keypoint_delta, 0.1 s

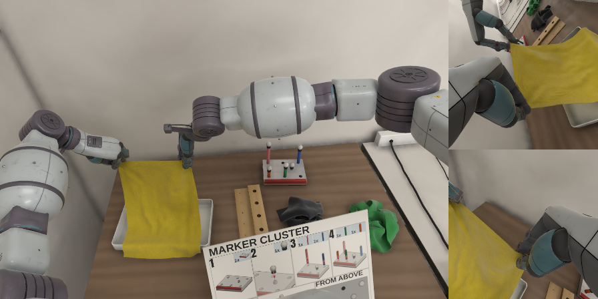R -166 687 721, -22 96 -16, -23 11 97, 0, tips 22 50 153, 33 64 156, 6 60 155. L -391 686 725, -7 91 40, -99 -1 -15, 0, tips 13 -52 152, 27 -55 152, 6 -67 157. Base. Camera 931, -4 66 75, 100 6 0

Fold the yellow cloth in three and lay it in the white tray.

R501502504499499500499499500t503522491i496481492m501492496 L499502504498499500498499500t511479492i501510496m500513493 B500500500
